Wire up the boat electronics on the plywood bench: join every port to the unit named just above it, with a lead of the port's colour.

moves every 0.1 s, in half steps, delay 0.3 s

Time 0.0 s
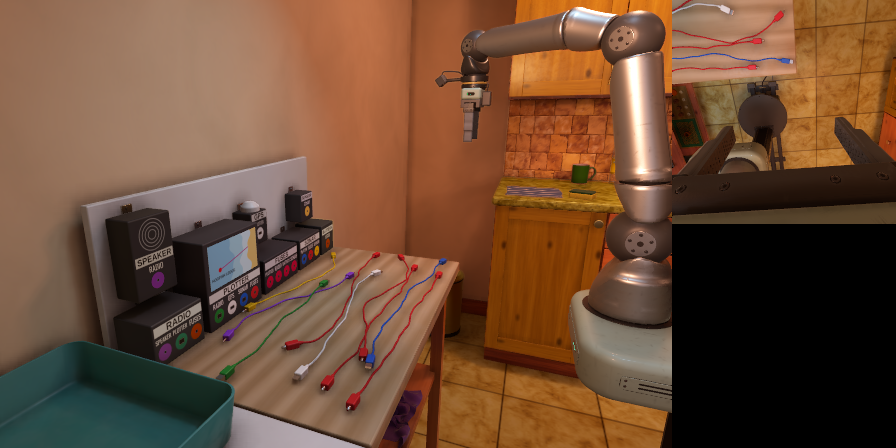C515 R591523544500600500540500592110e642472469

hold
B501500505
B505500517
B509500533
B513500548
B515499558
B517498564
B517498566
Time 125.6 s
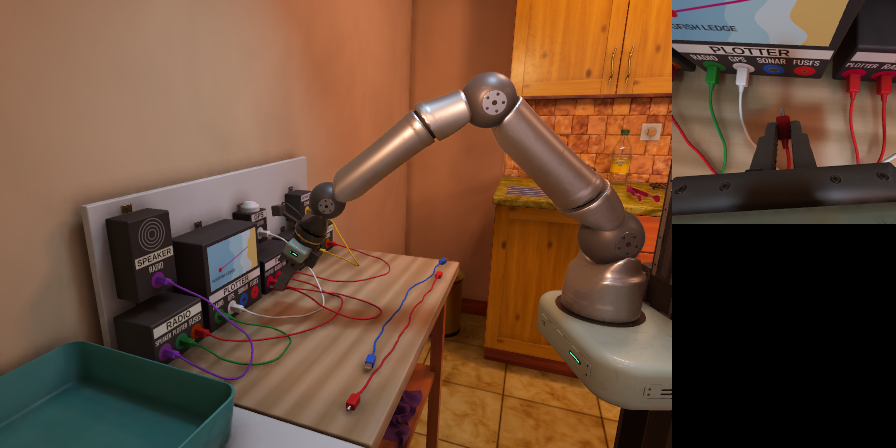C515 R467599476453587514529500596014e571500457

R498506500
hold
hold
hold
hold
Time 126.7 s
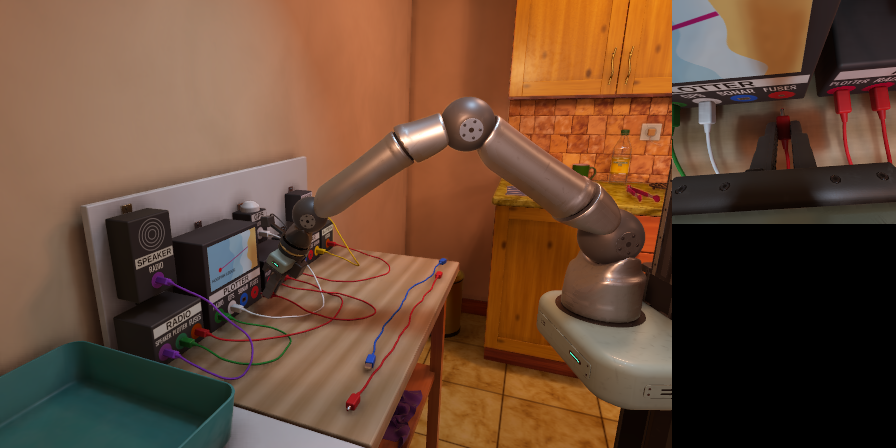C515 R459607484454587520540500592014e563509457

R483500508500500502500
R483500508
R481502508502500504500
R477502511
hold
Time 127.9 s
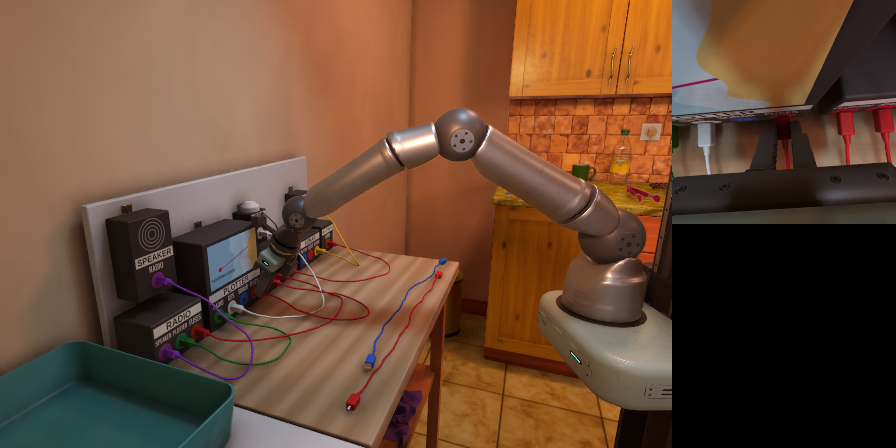C515 R454607486455587520540500592014e559514459

hold
R500500500
hold
hold
hold
R502500500500500500512
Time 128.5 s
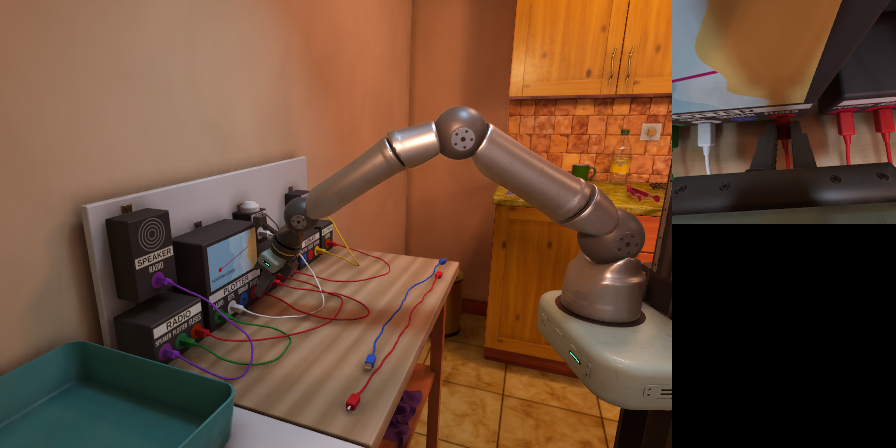C515 R454607486453586520540500592014e560513459

hold
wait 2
R502494498
R509478493500498500500
R522462481500490496500
R540452463497474490500
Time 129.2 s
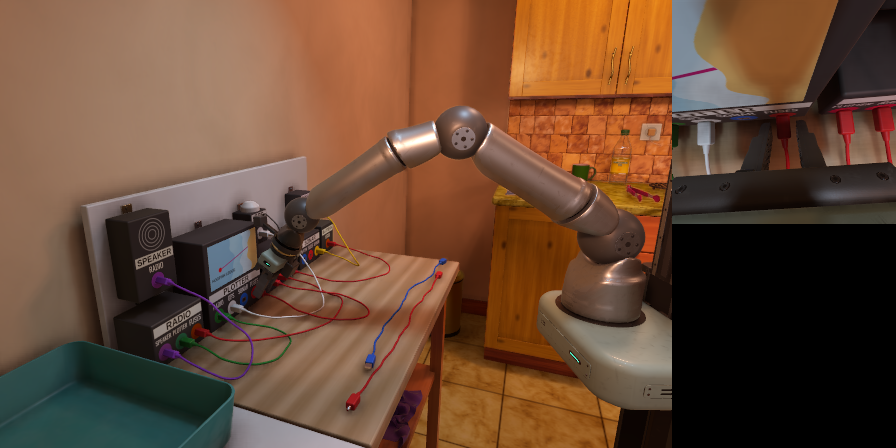C515 R455607486453586520540500592026e560513458

R556452445496460486505
R565460436496450484500
R568474429498446484500
R566484430501444488500
R566490428501440490500
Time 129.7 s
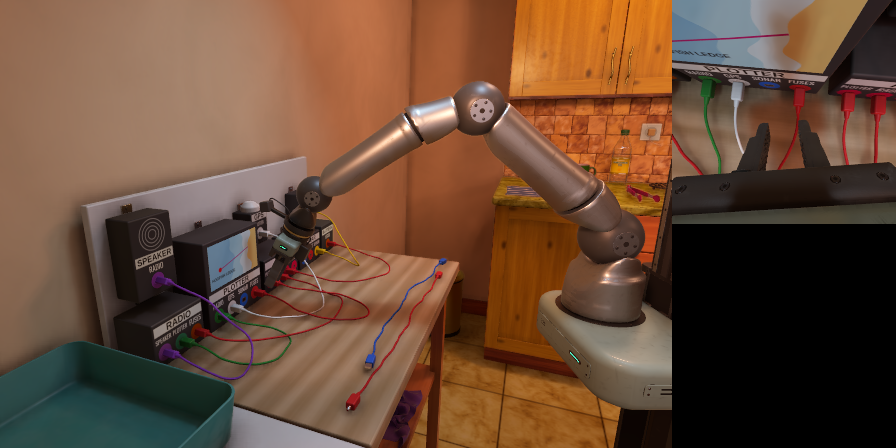C515 R465596476456590508517500598031e569502462

R566494432501440492500
R564498432499440494500
R562502430498440498500
R562506432498440500500
R564506432496440502500
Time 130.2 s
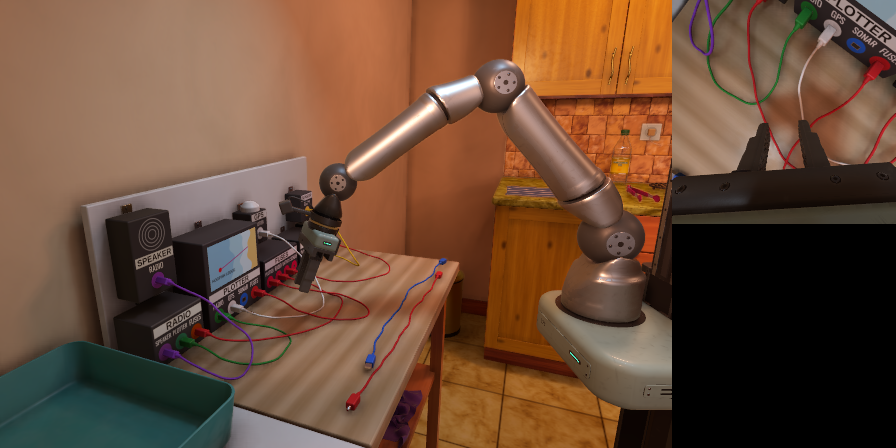C515 R483592457466593487463499593031e580492470

R566510430493442505500
R566516428491444507500
R566522428489446507500
R564530430487450506500
R555534441486460504500
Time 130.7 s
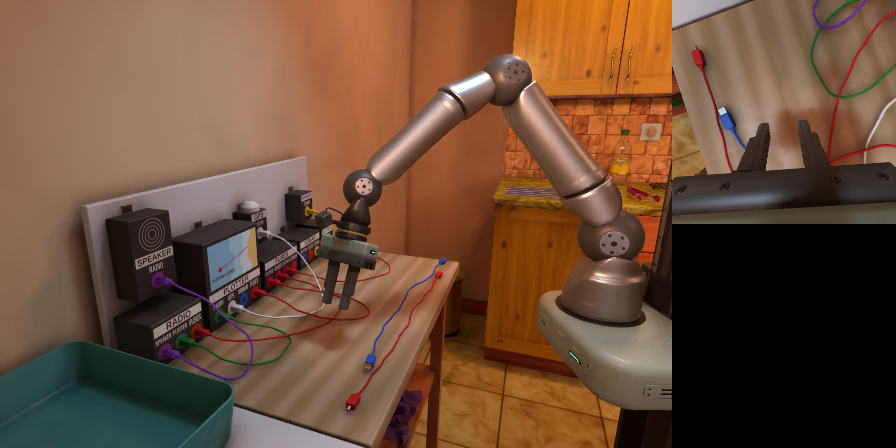C515 R501594437477592467418500558031e586489477

R536534462490476501500
R518528482496488500500
R505516493
hold
hold
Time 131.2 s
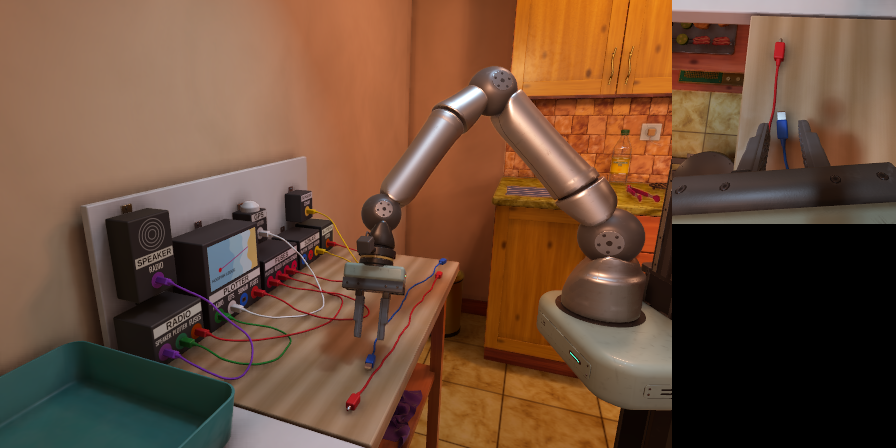C515 R515602422487587452403500525031e583494487

hold
hold
R498516504500504500495
R499534506500508500500
R498538504
R500532502
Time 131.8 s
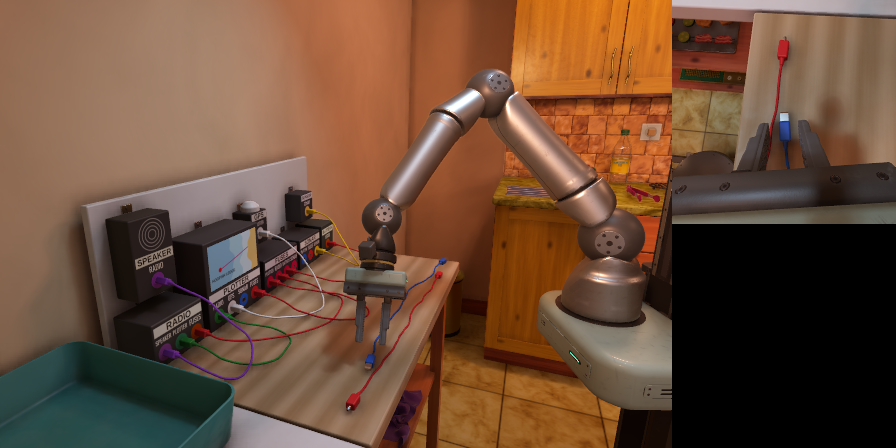C515 R515604422488587452403500525031e582495487

R500520502
hold
hold
R500498498500500500474
hold
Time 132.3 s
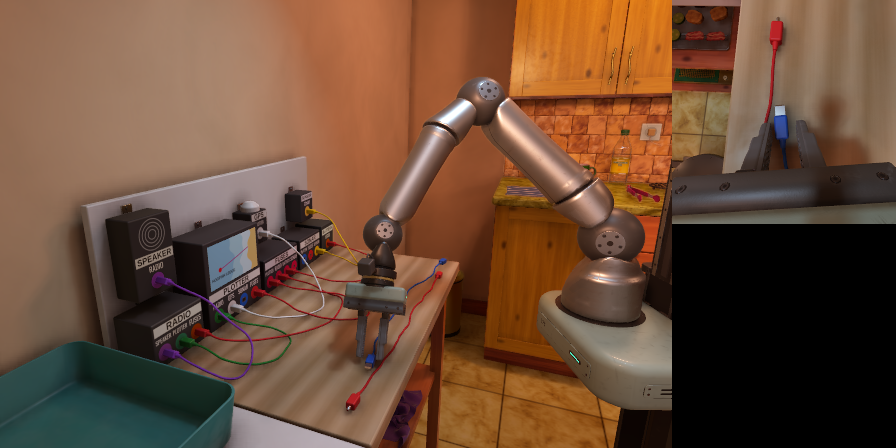C515 R515612423486587452404500528026e578499488

R500500500
hold
hold
hold
R487492506500502500500
R471482513500508500500
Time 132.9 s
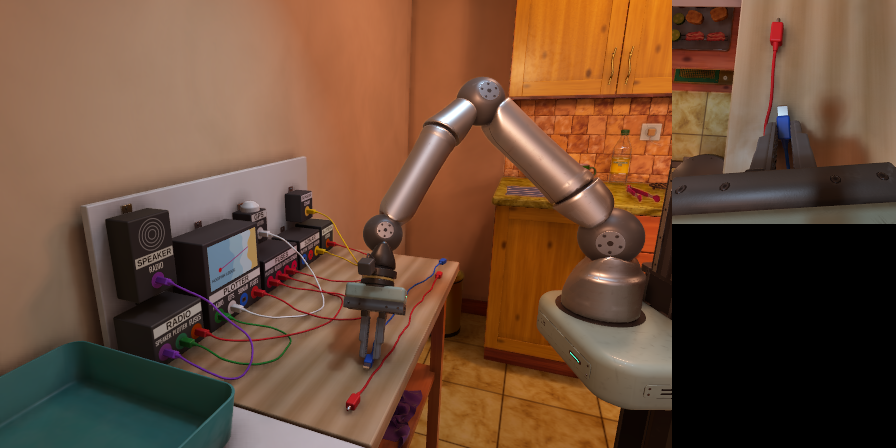C515 R515611423486587452404500528014e578499488

R454468524500520500500
R442456533500536500500
R434454540500546500500
R435458546500552500500
R437464550500556500500
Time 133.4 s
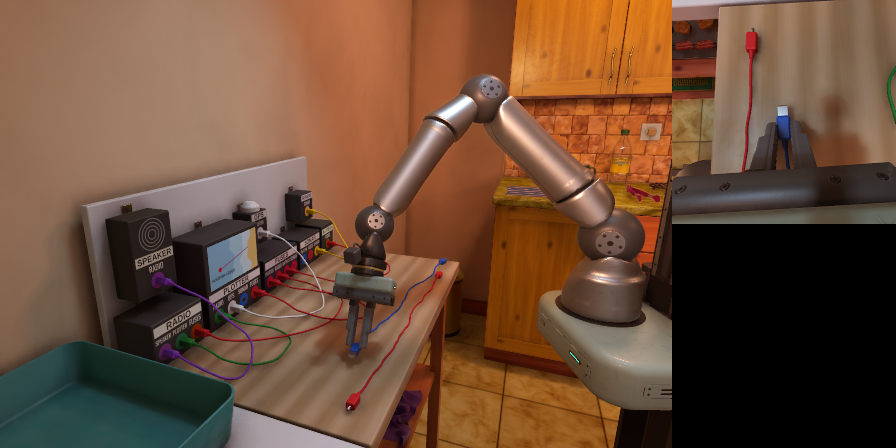C515 R508606427481587454408500538014e579497487

R440468553500558502500
R442476555500558502500
R444482555500558500500
R446488555502558500500
R446492557502558500500
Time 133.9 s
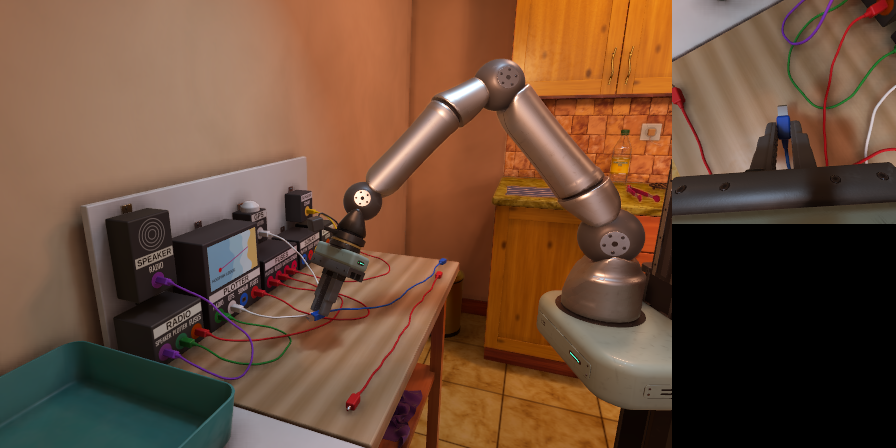C515 R490596440460586469439500580014e583491478

R445498561502558500500
R443504563500558500500
R443514561500556500500
R443526561502554500500
R444538555502550500500
